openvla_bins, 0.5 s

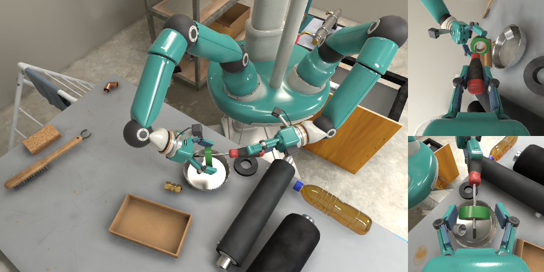R 21 63 793, 79 30 54, 8 82 -57, 78. L 137 45 787, -95 31 -8, 5 37 93, 29. Camera 814, 0 -57 -82

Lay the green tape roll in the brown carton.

121 126 125 131 152 112 208 128 128 128 128 128 128 1
